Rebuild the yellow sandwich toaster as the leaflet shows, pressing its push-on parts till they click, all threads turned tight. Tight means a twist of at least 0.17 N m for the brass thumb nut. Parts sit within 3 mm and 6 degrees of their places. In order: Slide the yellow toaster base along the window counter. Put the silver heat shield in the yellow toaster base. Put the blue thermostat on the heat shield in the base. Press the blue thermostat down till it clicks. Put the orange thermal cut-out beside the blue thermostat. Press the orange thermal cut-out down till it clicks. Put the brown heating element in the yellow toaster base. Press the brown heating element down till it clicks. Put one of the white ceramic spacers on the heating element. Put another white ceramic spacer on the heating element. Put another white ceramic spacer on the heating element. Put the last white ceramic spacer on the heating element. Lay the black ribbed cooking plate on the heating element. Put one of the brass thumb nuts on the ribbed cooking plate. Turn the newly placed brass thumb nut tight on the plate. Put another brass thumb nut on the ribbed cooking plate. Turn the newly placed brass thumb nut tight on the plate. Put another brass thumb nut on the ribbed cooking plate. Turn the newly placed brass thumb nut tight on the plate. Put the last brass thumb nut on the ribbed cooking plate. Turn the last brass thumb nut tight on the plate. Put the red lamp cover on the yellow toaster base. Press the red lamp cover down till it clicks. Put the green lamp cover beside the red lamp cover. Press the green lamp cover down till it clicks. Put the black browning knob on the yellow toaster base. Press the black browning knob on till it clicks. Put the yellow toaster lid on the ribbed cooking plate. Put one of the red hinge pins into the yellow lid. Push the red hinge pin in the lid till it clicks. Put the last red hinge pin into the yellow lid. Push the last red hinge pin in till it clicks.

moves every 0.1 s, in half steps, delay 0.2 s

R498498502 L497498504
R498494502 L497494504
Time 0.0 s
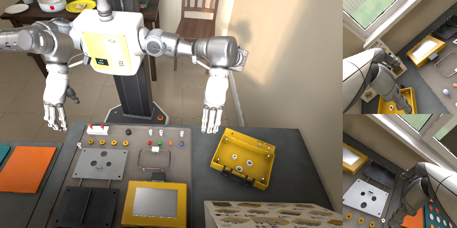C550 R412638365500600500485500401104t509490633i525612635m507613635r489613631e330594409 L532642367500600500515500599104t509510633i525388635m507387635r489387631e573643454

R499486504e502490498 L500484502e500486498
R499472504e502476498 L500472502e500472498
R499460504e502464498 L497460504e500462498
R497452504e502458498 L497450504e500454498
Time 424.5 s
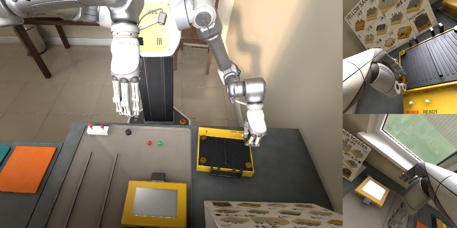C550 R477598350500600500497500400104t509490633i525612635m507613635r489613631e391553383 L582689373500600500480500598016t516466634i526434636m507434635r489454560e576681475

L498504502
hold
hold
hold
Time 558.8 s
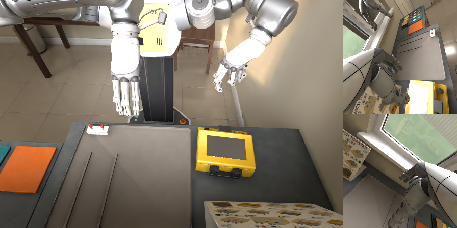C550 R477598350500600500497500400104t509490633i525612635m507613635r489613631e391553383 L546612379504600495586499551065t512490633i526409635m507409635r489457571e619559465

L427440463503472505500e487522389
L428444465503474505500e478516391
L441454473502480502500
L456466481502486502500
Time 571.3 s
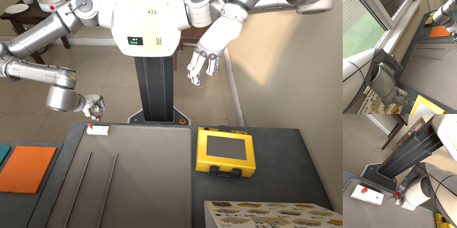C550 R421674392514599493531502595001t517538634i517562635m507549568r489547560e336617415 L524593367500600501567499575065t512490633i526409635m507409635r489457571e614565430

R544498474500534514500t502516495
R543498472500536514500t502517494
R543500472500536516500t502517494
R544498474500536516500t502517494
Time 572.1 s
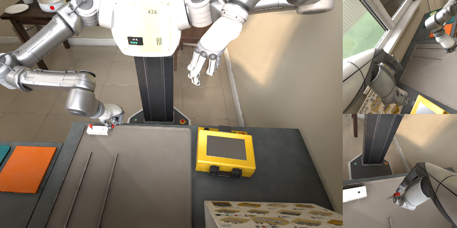C550 R440674378485599494575515564001t517538634i517562635m507549568r489547560e352619399 L524593367500600501567499575065t512490633i526409635m507409635r489457571e614565430

R543498472500536516500t502516495
R543498472500534516500t502517494
R543498470498534514500t502517494
R541500472498534514500t502516494
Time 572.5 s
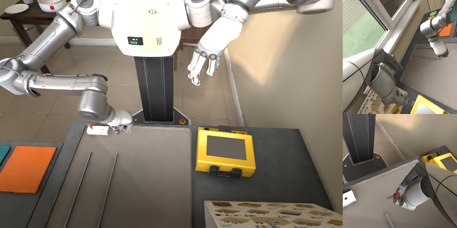C550 R448674373473596500586524545001t517538634i517562635m507549568r489547560e360619393 L524593367500600501567499575065t512490633i526409635m507409635r489457571e614565430

R541498472500536514500t502516494
R541500472500536516500
R541500472500534516500
R541498472498534514500
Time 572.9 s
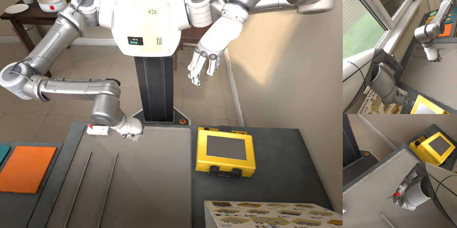C550 R457674366463593509591534522001t517538634i517562635m507549568r489547560e370618387 L524593367500600501567499575065t512490633i526409635m507409635r489457571e614565430

R541498472498534514500
R541500472500536516500
R541500472500536514500
R539498471500534514500
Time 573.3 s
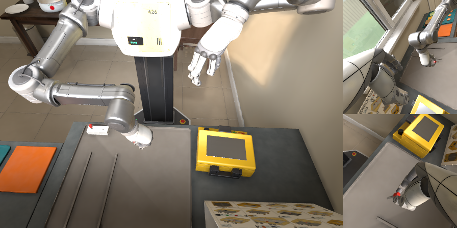C550 R467674359455587522588547495001t517538634i517562635m507549568r489547560e386617380 L524593367500600501567499575065t512490633i526409635m507409635r489457571e614565430

R536500473502534514500
R534500475502536512500
R534500479504536511500
R531498480507536509500
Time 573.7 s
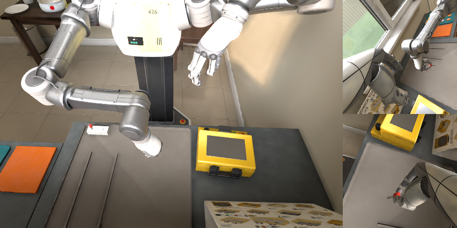C550 R475674354454581536578556474001t517538634i517562635m507549568r489547560e398615377 L524593367500600501567499575065t512490633i526409635m507409635r489457571e614565430

R529498482507536507500
R527500484507536507500
R526500486509536505500
R524498489512534504500
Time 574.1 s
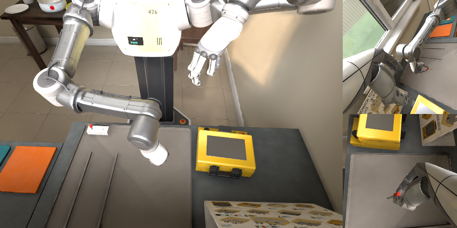C550 R482674350461575553565563458001t517538634i517562635m507549568r489547560e408615376 L524593367500600501567499575065t512490633i526409635m507409635r489457571e614565430

R520498491512534502500
R517500493514536502500
R517500496514536500500
R514500498512534498500e512506500
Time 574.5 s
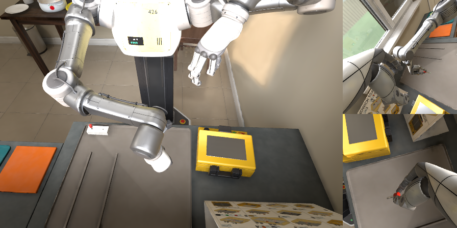C550 R487674348473569567552569450001t517538634i517562635m507549568r489547560e413615376 L524593367500600501567500575065t512490633i526409635m507409635r489457571e614565430

R514500498514534498500e510504502
R512500498514536498500
R514500500514536498500
R514500500515536496500
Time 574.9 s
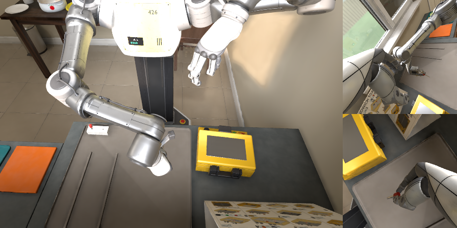C550 R492674347493561579539575446001t517538634i517562635m507549568r489547560e415616376 L524593367500600501567500575065t512490633i526409635m507409635r489457571e614565430

R514500500515536496500
R512500500516536498500
R512500502516534498500
R514502502514534498500
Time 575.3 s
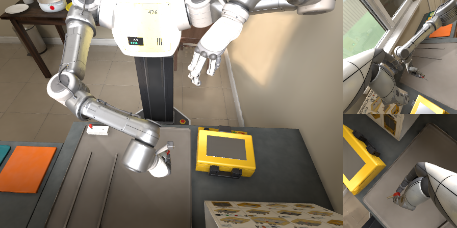C550 R497674347516552584525580446001t517538634i517562635m507549568r489547560e414620377 L524593367500600501567500575065t512490633i526409635m507409635r489457571e614565430

R514500502514536498500
R514500502516536498500
R512502502516536498500
R514500502515536496500e483512504
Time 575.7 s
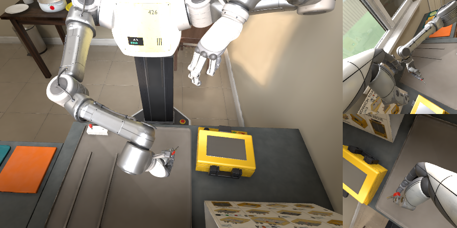C550 R501674347539541582513586451001t517538634i517562635m507549568r489547560e411623378 L524593367500600501567500575065t512490633i526409635m507409635r489457571e614565430

R514500504514534498500e483512506
R514500504516534498500
R514500504516536498500
R514500504516536498500
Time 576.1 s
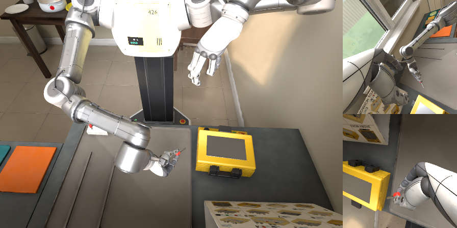C550 R505674346560531574502591460001t517538634i517562635m507549568r489547560e407627380 L524593367500600501567500575065t512490633i526409635m507409635r489457571e614565430

R516500504514536498500
R515500506515536496500
R515500506515536496500
R518504503515536496500
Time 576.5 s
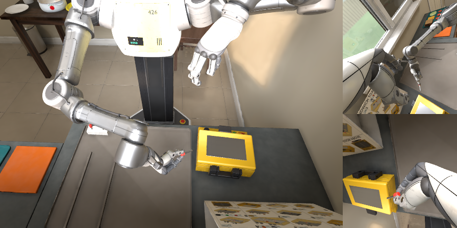C550 R510674346578523558493596471001t517538634i517562635m507549568r489547560e403631382 L524593367500600501567500575065t512490633i526409635m507409635r489457571e614565430

R520510501515536496500
R524518500513536494500
R527522496509536491500
R529534494508536489500
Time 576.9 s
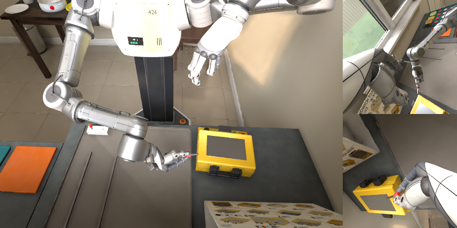C550 R515676345592515537490598484001t517538634i517562635m507549568r489547560e399637385 L524593367500600501567500575065t512490633i526409635m507409635r489457571e614565430

R529550492508534489500e516546527
R525558494505528491500e520542525
R512558498501516494500
R502546500500508498500
